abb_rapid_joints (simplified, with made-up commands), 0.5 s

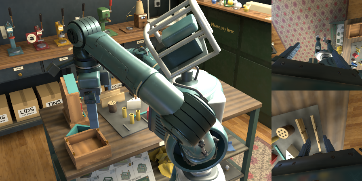R joints 79 81 -93 42 -80 79 -66, 336 -733 108, 1 1 -100, 45 -89 0, 42. L joints 162 41 -119 91 -38 112 -133, 327 228 535, 0 0 -100, 0 -100 0, 110. Torso joints 488. Base. Camera 257 877 935, -5 -88 -48, -100 9 -5
T_ROB_R: MoveAbsJ [79.1,80.6,-93.5,41.8,-79.8,79.2,-66.4], v10, fine, tool0;
T_ROB_R: g_MoveTo 41.8;
T_ROB_L: MoveAbsJ [162.5,40.8,-119.1,91.3,-37.7,112.4,-133.0], v10, fine, tool0;
T_ROB_L: g_MoveTo 110.0;
Set_torso [487.7];
Set_base [0.0,0.0,0.0];

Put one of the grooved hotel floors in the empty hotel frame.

T_ROB_R: MoveAbsJ [76.8,80.4,-94.0,41.8,-78.3,76.9,-66.0], v30, fine, tool0;
T_ROB_R: g_MoveTo 18.8;
Set_base [0.1,0.1,0.0];
